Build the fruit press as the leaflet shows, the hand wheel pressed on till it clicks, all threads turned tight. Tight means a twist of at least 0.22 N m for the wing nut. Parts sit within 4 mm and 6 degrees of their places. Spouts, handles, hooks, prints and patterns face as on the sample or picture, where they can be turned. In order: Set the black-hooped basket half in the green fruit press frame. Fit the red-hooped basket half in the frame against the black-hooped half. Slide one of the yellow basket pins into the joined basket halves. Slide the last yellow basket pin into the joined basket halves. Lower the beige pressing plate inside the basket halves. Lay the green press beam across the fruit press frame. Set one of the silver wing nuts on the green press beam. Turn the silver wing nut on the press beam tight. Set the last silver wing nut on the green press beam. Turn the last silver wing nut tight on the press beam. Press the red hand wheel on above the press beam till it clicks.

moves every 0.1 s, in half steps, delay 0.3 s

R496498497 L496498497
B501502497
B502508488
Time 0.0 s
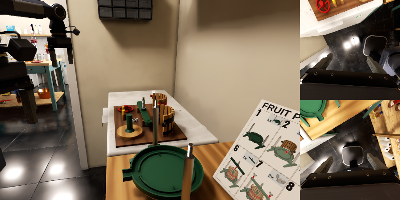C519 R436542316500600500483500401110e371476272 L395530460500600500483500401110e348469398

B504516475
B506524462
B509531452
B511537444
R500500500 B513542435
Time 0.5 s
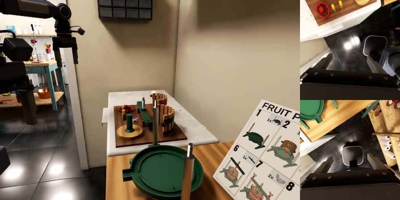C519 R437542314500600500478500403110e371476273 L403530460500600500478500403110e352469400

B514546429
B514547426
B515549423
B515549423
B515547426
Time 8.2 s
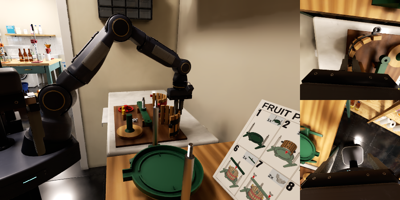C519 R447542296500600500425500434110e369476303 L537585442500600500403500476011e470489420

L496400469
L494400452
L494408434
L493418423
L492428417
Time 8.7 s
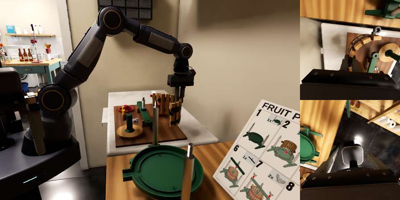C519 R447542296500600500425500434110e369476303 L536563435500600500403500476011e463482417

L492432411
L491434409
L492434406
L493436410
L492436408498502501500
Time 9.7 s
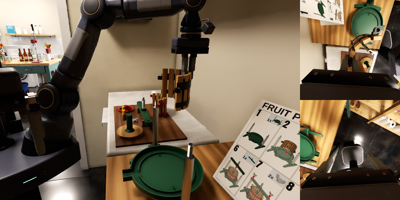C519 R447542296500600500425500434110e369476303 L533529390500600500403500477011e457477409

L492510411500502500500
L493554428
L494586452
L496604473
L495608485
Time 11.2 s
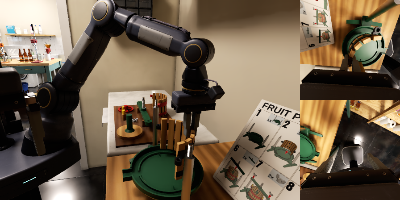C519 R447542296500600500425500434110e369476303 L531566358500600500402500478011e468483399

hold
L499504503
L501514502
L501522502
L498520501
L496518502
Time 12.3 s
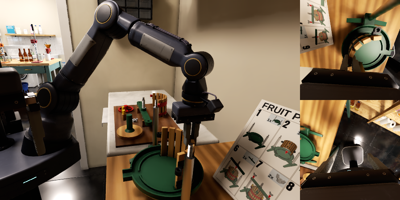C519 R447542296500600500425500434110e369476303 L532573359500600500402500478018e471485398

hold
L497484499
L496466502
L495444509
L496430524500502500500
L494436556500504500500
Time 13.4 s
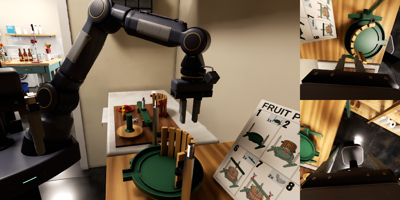C519 R447542296500600500425500434110e369476303 L531558370500600500402500480029e463480405

L491498609500508500500
L492500611502510499510
L491500609502510499500
L490500607500510500500
L491502609500510500500
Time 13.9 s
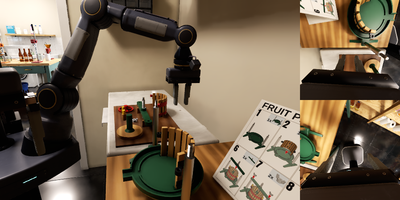C519 R447542296500600500425500434110e369476303 L530555403500600499401500489029e454476414

L491502609502508499500
L491502609502508499500
L491502609500510500500
L490504607500510500500
L492506606502510499500
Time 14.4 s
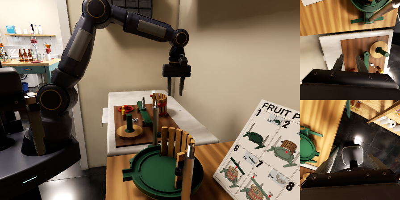C519 R447542296500600500425500434110e369476303 L529556429500600500400500497039e454477417

L492506606502510499500
L490510607500508500500
L490516607500508500500
L492520606501508497500
L492530602501508497500
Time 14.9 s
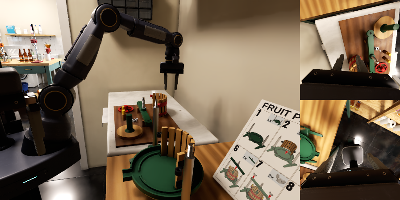C519 R447542296500600500425500434110e369476303 L527558459500600500400500507039e460482422

L492540589500506500500
L494548561
L496546533
L498532510
L496522502
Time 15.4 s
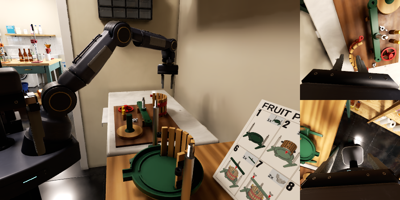C519 R447542296500600500425500434110e369476303 L526565487500600499401500514039e469495435

L497512499
L497508499
hold
hold
hold
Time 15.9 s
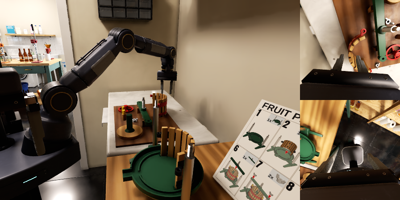C519 R447542296500600500425500434110e369476303 L526574491500600500401500514039e471499438

L497516499
L497534499
L497538499
L497534499
L497526499
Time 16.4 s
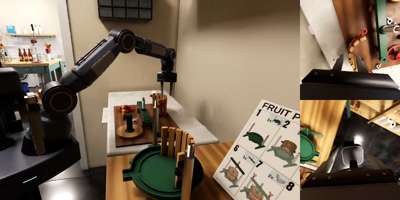C519 R447542296500600500425500434110e369476303 L526577491500600500401500514039e471499438

L497516499502500499461
L496510502
L496506502
hold
hold
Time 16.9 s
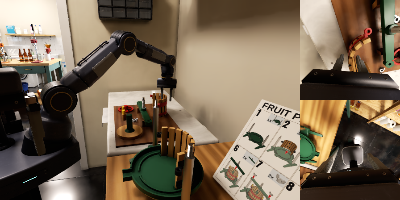C519 R447542296500600500425500434110e369476303 L526585491500600500401500514039e472502439

hold
hold
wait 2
L497484499
L497466499
L497442499500494500500
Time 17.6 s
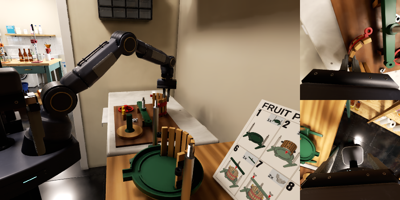C519 R447542296500600500425500434110e369476303 L526586491500600500401500514011e473502439

L495426498500486500500
L495418494500476500500
L495416489500468500500
L495416485500464500500
L493418481500462500500
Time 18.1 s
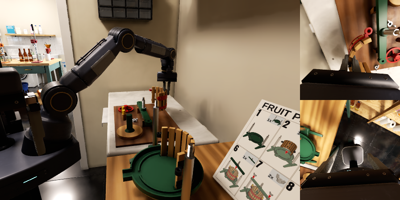C519 R447542296500600500425500434110e369476303 L526573490500600500400500506011e471499437

L490420476500462500500
L490420471500462500500
L489426465500462500500
L487430460500462500500
L486432453500462500500
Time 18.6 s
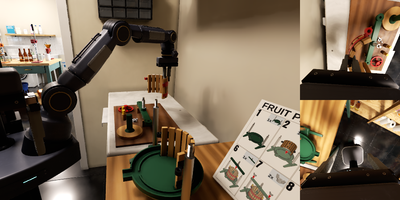C519 R447542296500600500425500434110e369476303 L524550484500600500405500468011e466490431

L485438447498464501500
L484442441498464501500
L482448437500462500500
L481454434500462500500
L480460432498462501500
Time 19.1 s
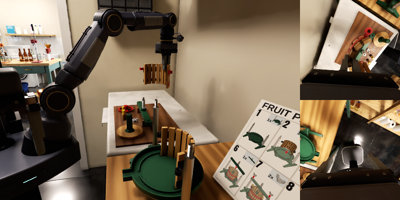C519 R447542296500600500425500434110e369476303 L521533471500600500422500437011e459482423

L480466427498462501500
L481472425498462501500
L480476423500462500500
L479480421500462500500
L479482421498462501500
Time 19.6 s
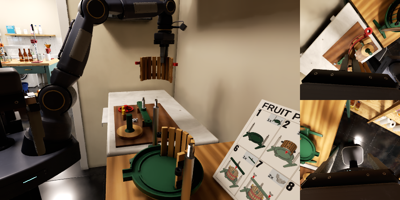C519 R447542296500600500425500434110e369476303 L517523452500600500450500414011e447474417

L480484423498462501500
L480486423498462501500
L479484421498462501500
L480484423498462501500
L480484423498462501500
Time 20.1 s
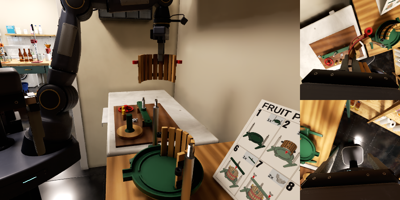C519 R447542296500600500425500434110e369476303 L513520433500600501480501402011e437470416

L479486421498462501500
L479486421500462500500
L479486421500462500500
L479486421497462499500
L478490424497462499500
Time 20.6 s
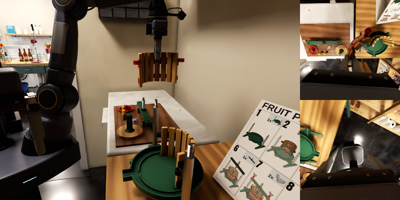C519 R447542296500600500425500434110e369476303 L507516409500600501519501402011e430469418

L477496422498462501500
L479502421498462501500
L482508422498462501500
L480516423498462501500
L479526426500460500500
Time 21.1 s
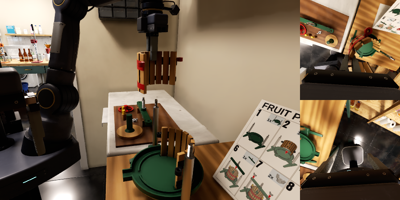C519 R447542296500600500425500434110e369476303 L502515388500600500552500415011e431470418

L481536434499462498500
L483544439497462499500
L484552445497462499500
L487560451500462500500
L489566461500460500500
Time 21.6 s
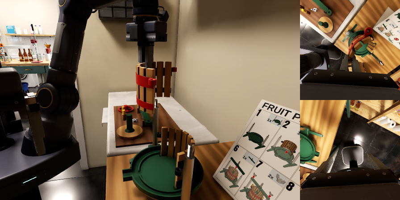C519 R447542296500600500425500434110e369476303 L498523370501600501577500436011e435470418

L491570469498460501500
L491572478497462499500
L492574484499464498500
L494574487499472498500
L496572491500480500500
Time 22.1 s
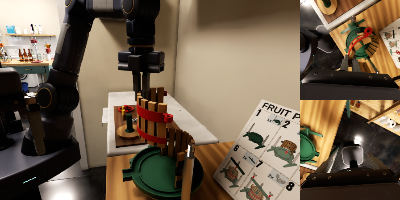C519 R447542296500600500425500434110e369476303 L496541359500600501595500468011e441471415

L496566496500488500500
L496556497
L496536502
L496522502
L498510501
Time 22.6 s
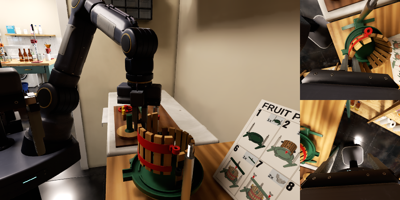C519 R447542296500600500425500434110e369476303 L495561356500600501599500488011e448473412

L497506499e509506505
hold
hold
hold
L498496501
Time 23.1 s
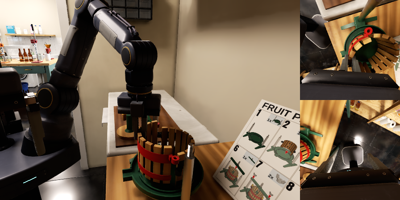C519 R447542296500600500425500434110e369476303 L495567356500600501599500488011e451474412

hold
L506502504499498498500
L514510506
L512516505
L504520503
L498520501
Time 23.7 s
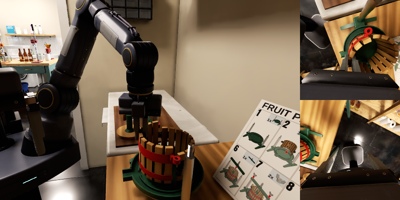C519 R447542296500600500425500434110e369476303 L497568357501600500599500488011e452475411

L497518499499500498518
L496510500
hold
L498508501
hold
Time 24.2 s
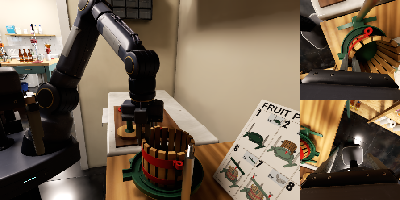C519 R447542296500600500425500434110e369476303 L497572357503600500599497488011e454475411

hold
hold
hold
hold
hold
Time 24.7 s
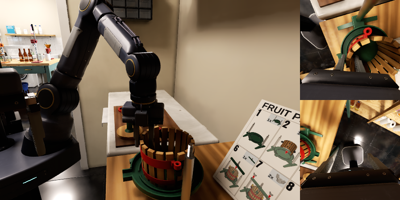C519 R447542296500600500425500434110e369476303 L498574357501600500599499488029e454476410

L493496499501502493471
L488492499501502488500
L489492501500502491500
hold
hold
hold
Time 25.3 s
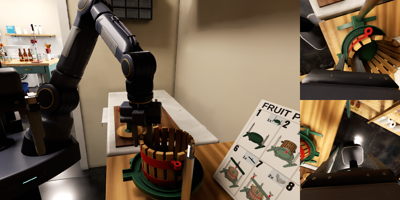C519 R447542296500600500425500434110e369476303 L497573357505600500599495487029e452475411

hold
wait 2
L500492500499500507500
L502486499500500513500
L500488500501500511500
L498494501499500503500
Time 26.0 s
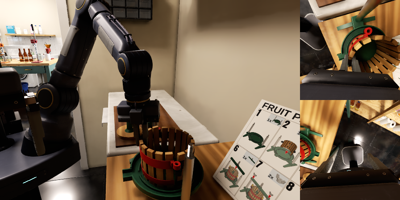C519 R447542296500600500425500434110e369476303 L496573357507600500599493487011e451474411

L498492501
hold
L497496499
hold
hold
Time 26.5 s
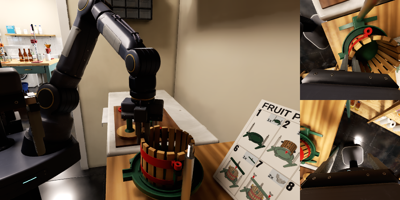C519 R447542296500600500425500434110e369476303 L497571357500600500599500487011e453475411

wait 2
L497496499499498498500
L499498498
L500502500
L498504501
L496504502
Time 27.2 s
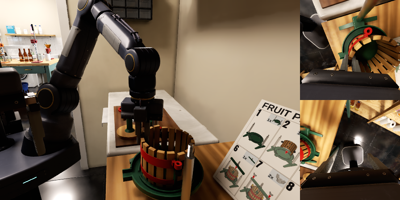C519 R447542296500600500425500434110e369476303 L497571357501600500599499488011e453475411

L498502501
L498502501
L498502501
L498500501
L498500501500500500500
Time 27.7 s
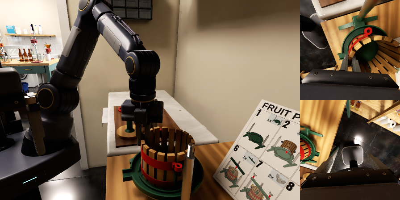C519 R447542296500600500425500434110e369476303 L497573357500600500599499488011e454475411

hold
hold
L497496499
hold
hold
hold
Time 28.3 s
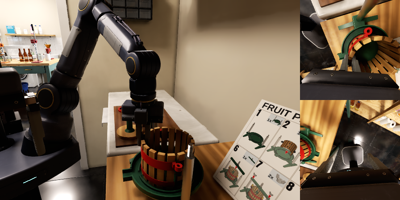C519 R447542296500600500425500434110e369476303 L497573357500600499599500488011e454475411

L498498501500500500518
hold
hold
hold
hold
hold
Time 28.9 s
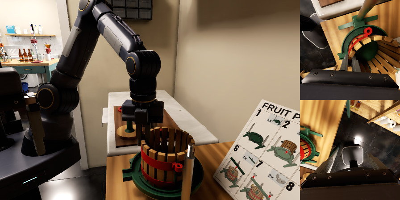C519 R447542296500600500425500434110e369476303 L497573357500600499599500488016e454476411

L496488500
L496472502
L495448507
L490434521500504500500
L482440554500512500500
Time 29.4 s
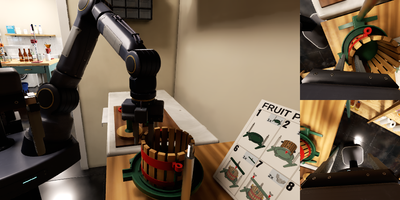C519 R447542296500600500425500434110e369476303 L497571357500600499599500488029e454475411

L473460585500518500500
L468480598500526500500
L467492601500532500500
L467500601502536499500
L466506604502536499500
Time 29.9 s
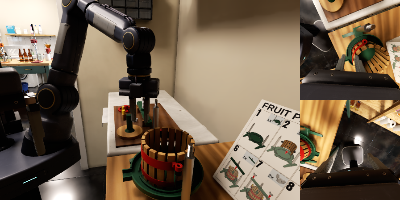C519 R447542296500600500425500434110e369476303 L492558374500600499597499475029e433470417

L468510603501536502500
L468512603501536502514
L468512603502536499500
L468512603502536499500
L467512601502536499500
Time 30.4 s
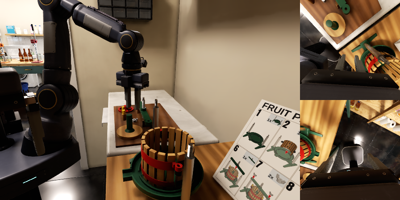C519 R447542296500600500425500434110e369476303 L485559399500600499585499447029e418469419

L468514603502536499500
L467514605502536499500
L468514603503536501500
L470514602503536501500
L469518604502538499500
